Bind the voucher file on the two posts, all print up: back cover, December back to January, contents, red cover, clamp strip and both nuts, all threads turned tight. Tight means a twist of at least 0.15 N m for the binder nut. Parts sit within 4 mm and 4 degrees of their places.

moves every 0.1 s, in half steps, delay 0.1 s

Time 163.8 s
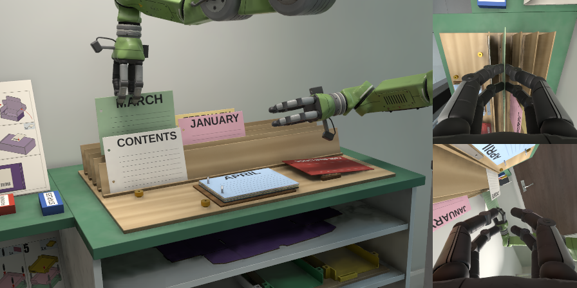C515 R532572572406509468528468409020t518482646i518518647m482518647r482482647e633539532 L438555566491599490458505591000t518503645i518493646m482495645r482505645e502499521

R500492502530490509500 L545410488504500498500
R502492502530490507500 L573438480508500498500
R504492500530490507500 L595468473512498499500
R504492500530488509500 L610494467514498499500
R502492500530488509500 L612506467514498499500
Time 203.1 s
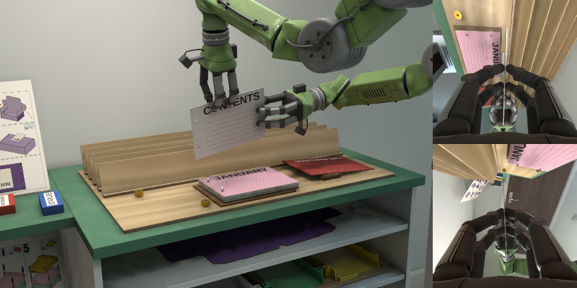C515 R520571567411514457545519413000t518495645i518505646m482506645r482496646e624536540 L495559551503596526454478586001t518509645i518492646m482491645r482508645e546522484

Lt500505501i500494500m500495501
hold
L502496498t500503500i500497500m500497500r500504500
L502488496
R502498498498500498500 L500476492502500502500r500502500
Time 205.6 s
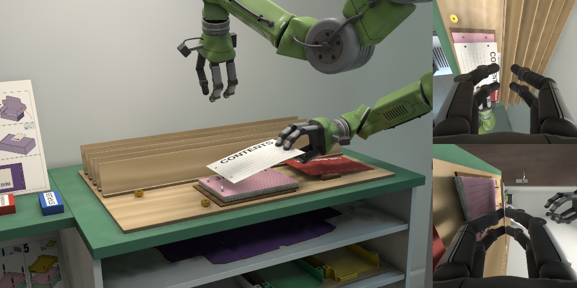C515 R534590558411514456488401494000t518495645i518505646m482506645r482495646e629536536 L493552550498594535454468583018t518517646i518483646m482483646r482517646e549522481

hold
R500498498
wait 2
R496498494500502498500
R490498490
R485498483502502496500
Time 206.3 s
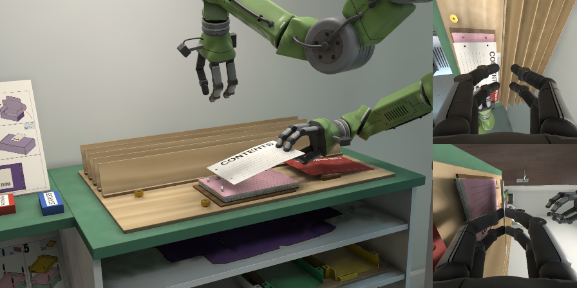C515 R534590558411514457487401494000t518495645i518505646m482506645r482495646e629537536 L493552550498594535454468583018t518517646i518483646m482483646r482517646e549522481

R481498483504502496500
R481498483502502496500
R487500487
R494508492500502498500
R498512496
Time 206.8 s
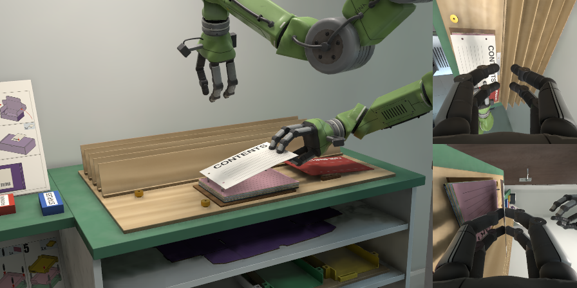C515 R530590554411518458484402492000t518495645i518505646m482506645r482495646e629536533 L493552549498594535454468583018t518517646i518483646m482483646r482517646e549522481

R502512498502500500500
R502508500
R502506502
R502506502
R502506500
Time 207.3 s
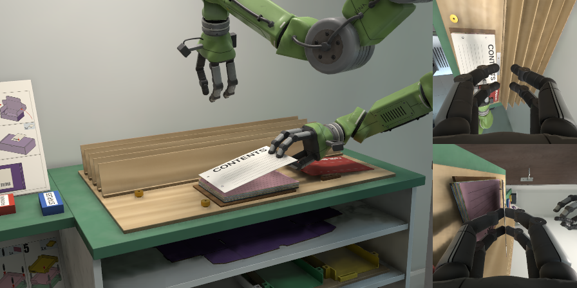C515 R529593554411518459484402492000t518495645i518505646m482506645r482495646e628537534 L493552550498594535454468583018t518517646i518483646m482483646r482517646e549522481

R502506498
hold
R502500498
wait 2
Rt501522486i500465475m500465476r500534476 Lt500504500i500497500m500496500r500504500
Rt500508496i500487494m500487494r500513494 Lt500506500i500494500m500494500r500506500
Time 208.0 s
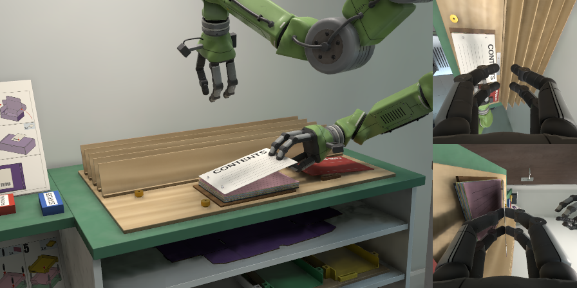C515 R529594554411518459484402492000t518495645i518505646m482506645r482495646e628537535 L493552550498594535454468583018t518517646i518483646m482483646r482517646e549522481

Rt500499500i500500501m500501500r500500501
R502500498t500499500i500501500r500499500
Rt500499499i500502499m500501499r500499499
Rt500499499i500502499m500501499r500498499
Rt500495500i500507500m500505500r500493500
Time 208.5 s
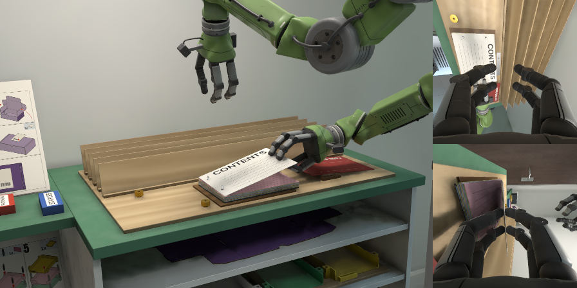C515 R530594554411518459484402492000t518492645i518507646m482509646r482493646e628537535 L493552550498594535454468583030t518523646i518477646m482478646r482523646e549522481

Rt500491501i500509500m500509500r500489500
Rt500493501m500507500r500492500
Rm500504501
Rt500499501i500502501
R500500500m500501501
R500502500
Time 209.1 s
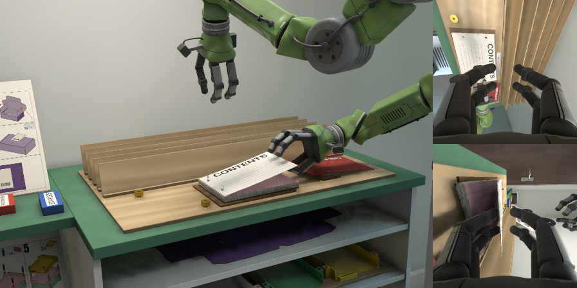C515 R530594554411518459484402492017t518483646i518516646m482516646r482483646e628537535 L493552550498594535454468583030t518523646i518477646m482478646r482523646e549522481

hold
R502502498t500497500i500503500m500503500r500497501 L502500500
R502500498500500496500t500494500i500506500m500506500r500494501 L506504508
R504500498502500492500 L509512518496500502500
R504500498509500484500r500496500 L516524537492500502500
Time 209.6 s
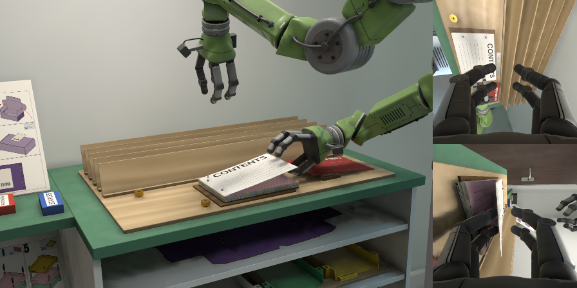C515 R529595554411519459483402492023t518480647i518519647m482519647r482481647e628537535 L493552550498594535454468583030t518523646i518477646m482478646r482523646e548522481

R504500500511500479500 L523538553490500504500
R508498502509500480500 L533550566488500503500
R516498507507500484500 L543558568486500503500
R527498513 L553564563484500505500
R541498518502500496500 L562568551484500505500
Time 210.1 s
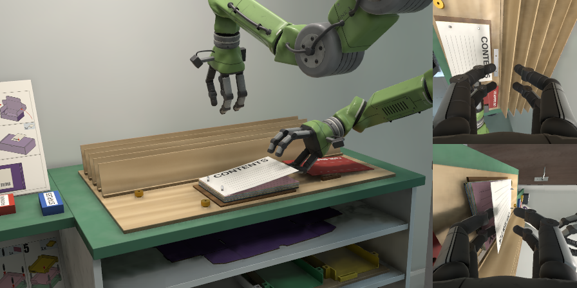C515 R531595555415534460469406485030t518477647i518523647m482523647r482477647e631535531 L498561562496596526455475586030t518523646i518477646m482478646r482523646e545524488

R557494527502502500500 L570570539484500505500
R570492535504506502500 L575568530484500505500
R584488544504510502500 L579568520482500505500
R592488548504510500500 L582566510484500503500
R596488553504510500500 L582564498484500503500
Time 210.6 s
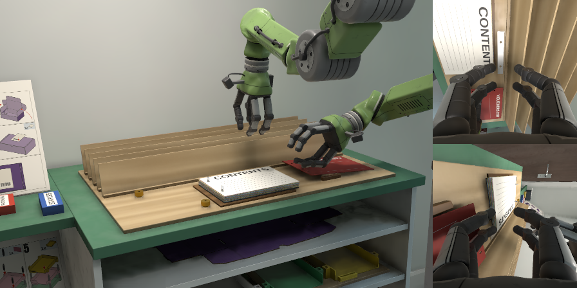C515 R546594563414537465467407484030t518477647i518523647m482523647r482477647e637534528 L517581574491599509456488589030t518523646i518477646m482478646r482523646e546528495

R596488553504510502500 L583562488484500503500
R594488553504512502500 L577554482486500503500
R593488555504512500500 L567546479490500502500
R596488553504510500500 L547532484494500500500
R594488551504510500500 L529520489496500500500
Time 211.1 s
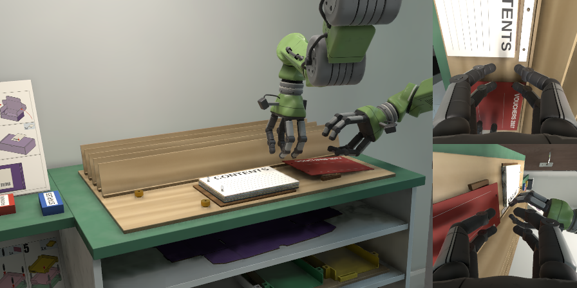C515 R568591576411537474466407484030t518477647i518523647m482523647r482477647e640534525 L535595572488599496456498590030t518523646i518477646m482478646r482523646e550530497

R586488548504510500500 L514508493
R576490544504508500500
R555492531504506500500
R535496518
R516498507502502500500
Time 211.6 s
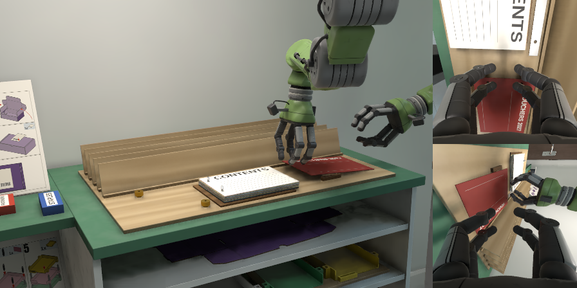C515 R591589589409538484465408484030t518477647i518523647m482523647r482477647e642533529 L540599570488599494456500590030t518523646i518477646m482478646r482523646e551531497

hold
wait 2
R500498498
hold
L498500500
hold
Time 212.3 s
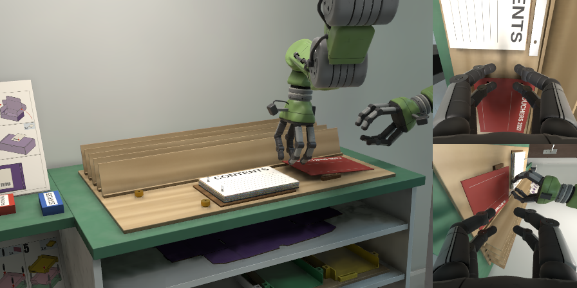C515 R593589591409538485465408484030t518477647i518523647m482523647r482477647e642533530 L540599570488599494456500590030t518523646i518477646m482478646r482523646e551531497

hold
hold
L500508496
L500516496
L500516496
L500510498
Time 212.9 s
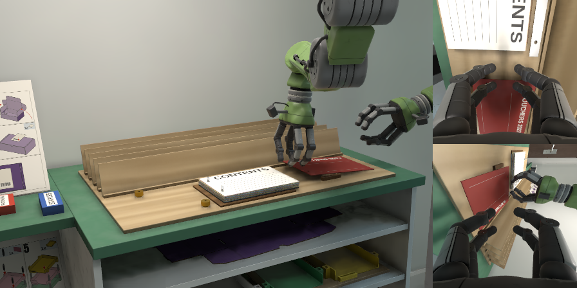C515 R593589591409538485465408484030t518477647i518523647m482523647r482477647e642533530 L540601570488599494456500590030t518523646i518477646m482478646r482523646e551532497

L500506498
L500504498
L500504498
L500504498
L500506498
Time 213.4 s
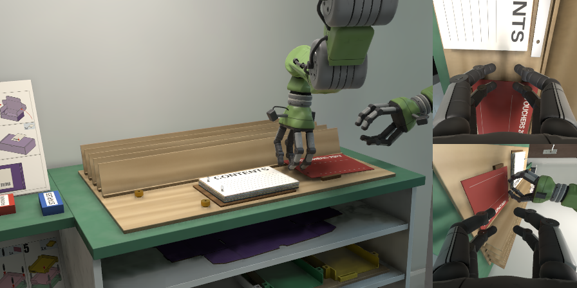C515 R593589591409538485465408484030t518477647i518523647m482523647r482477647e642533530 L540603570488599494456500590030t518523646i518477646m482478646r482523646e551532497

L500506498
L500504498
L498504498r500501501
L498506498
L500508498m500499501
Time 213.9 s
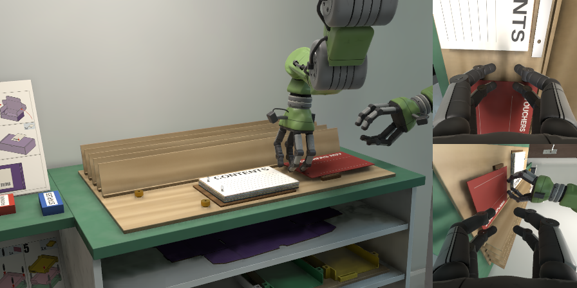C515 R593589591409538485465408484030t518477647i518523647m482523647r482477647e642533530 L540604570488599494456500590030t518523646i518477646m482477646r482522646e551532497

L500506498
L500506496
L500504498
hold
L500504498
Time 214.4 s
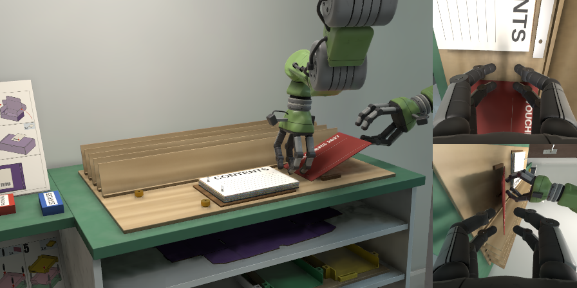C515 R593589591409538485465408484030t518477647i518523647m482523647r482477647e642533530 L540605570488599494456500590030t518523646i518477646m482477646r482523647e551533497

hold
hold
R490506498498500502500
R480512495498498502500t500503500i500497500m500497500r500503500
R466518492498498502500t500506500i500494500m500494500r500506500
R460520490
